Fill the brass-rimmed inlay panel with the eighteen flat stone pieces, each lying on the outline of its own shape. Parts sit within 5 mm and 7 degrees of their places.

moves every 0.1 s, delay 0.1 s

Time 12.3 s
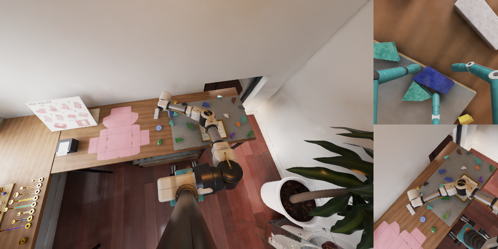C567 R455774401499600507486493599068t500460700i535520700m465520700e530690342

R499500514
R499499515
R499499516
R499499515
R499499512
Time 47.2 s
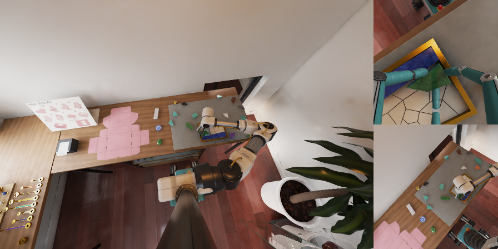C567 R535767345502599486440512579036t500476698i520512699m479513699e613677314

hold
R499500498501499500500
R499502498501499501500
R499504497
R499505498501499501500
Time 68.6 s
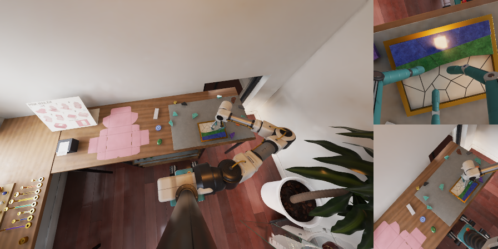C566 R559762361498599490415503553049t500469700i527515700m473515699e621667306

R452498569506477500500
R452498569506477500500
R452499569506477500500
R454501567506477500500e445507545
R461506556505481500500
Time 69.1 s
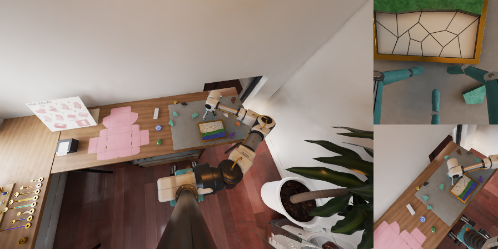C567 R542762388499600495403500525050t500469700i527515700m473515699e602672327

R470511543505485499500
R481510525
hold
hold
hold
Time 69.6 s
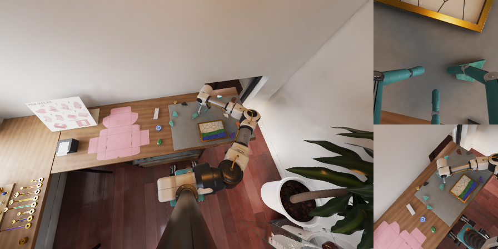C567 R534766402500600500400500509050t500469700i527515700m473515699e592674333

hold
R499499499
hold
B500496500
B500488500
B500478500
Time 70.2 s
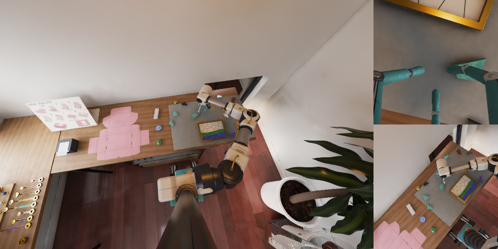C567 R534766403501600500400501509050t500469700i527515700m473515699e594674334

B499468500
B499460500
B500453500
B500447500
B499442501
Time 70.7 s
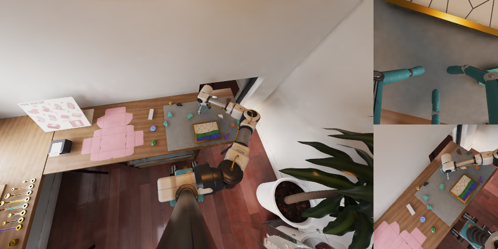C566 R536766403501600500400500509050t500469700i527515700m473515699e598674334

B499438501
B500435500
B500432500
B499432500
R499498499 B499432500
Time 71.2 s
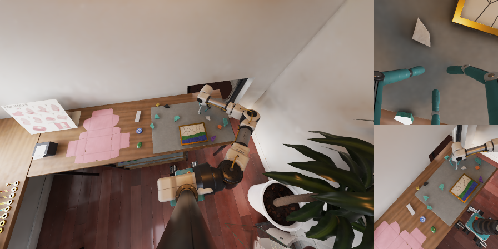C567 R535766403500600500400500509050t500469700i527515700m473515699e597674333

B499434500
B499437500
B499442500
B500448500
B500455501
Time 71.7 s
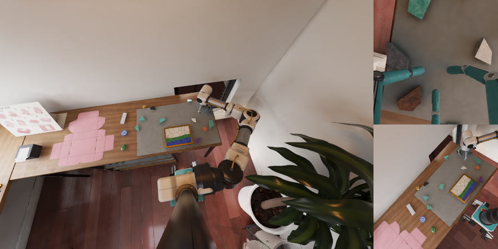C567 R532766402500600500400500509050t500469700i527515700m473515699e593674334

B500462500
B500469500
B500478500
B500487500
hold
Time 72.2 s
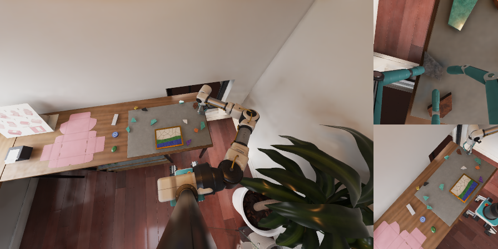C567 R531766402500600500400500509050t500469700i527515700m473515699e589674333

hold
hold
hold
hold
hold
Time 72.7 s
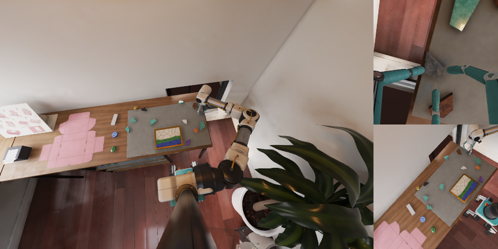C567 R533765402501600500400501509050t500469700i527515700m473515699e592674333

hold
hold
hold
hold
R501508497
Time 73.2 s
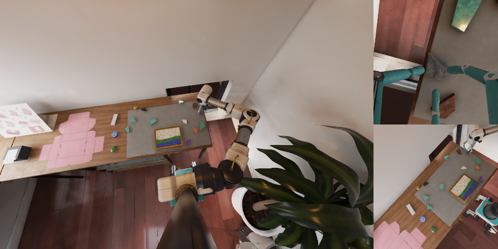C567 R533766402500600500400500509050t500469700i527515700m473515699e592674333

R503517496500499500500
R503521496
R502519497t500502500i498499500m502499500
R500515499t500506499i493496499m507496499
R500512499t500502500i498499500m502499500
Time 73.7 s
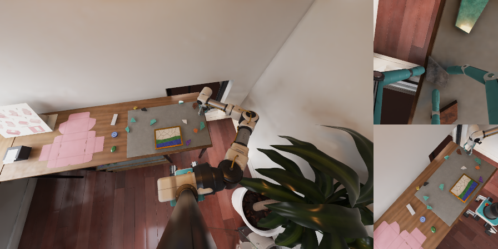C567 R534772402500600500400500508045t500471699i524514699m475514699e591677333

R500508499t500505500i496498500m504498500
R500504499t500504500i496498500m503498500
Rt500505500m504498500
Rt500501500i498499500m501499500
Rt500508498i490494497m510495497
Rt500516495i480488493m519489493
